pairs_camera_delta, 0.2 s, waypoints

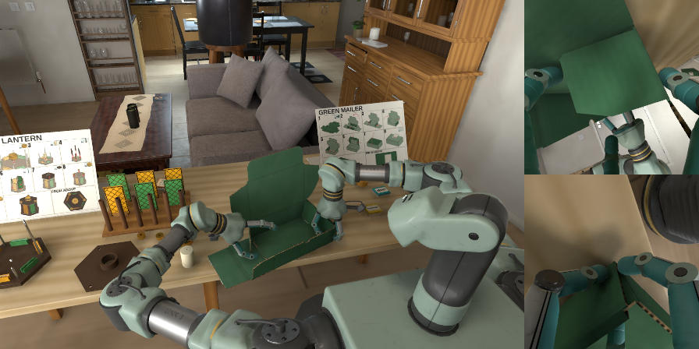R 226 199 1096, 5 87 48, -67 39 -64, 23, tips 0 -13 144, 22 3 140, -15 17 143. L -7 192 1049, 75 31 59, -40 -49 77, 110, tips 0 62 147, 55 -32 147, -55 -32 147. Base. Camera 1605, 1 -83 -56

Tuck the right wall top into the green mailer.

R: position x=-7 y=-8 z=-11 rotation rx=+4.5 ry=+4.4 rz=+3.3 grip=+20 thumb thumb_x=+0 thumb_y=-16 thumb_z=+3 index index_x=+6 index_y=+11 index_z=+5 middle middle_x=-12 middle_y=+1 middle_z=+3 | L: position x=+2 y=+10 z=+5 rotation rx=+1.0 ry=+0.3 rz=+0.2 grip=+17 thumb thumb_x=+0 thumb_y=-3 thumb_z=+0 index index_x=+31 index_y=-2 index_z=-8 middle middle_x=+0 middle_y=+0 middle_z=+0 | base forward=+0 left=+0 turn_left=+0.0
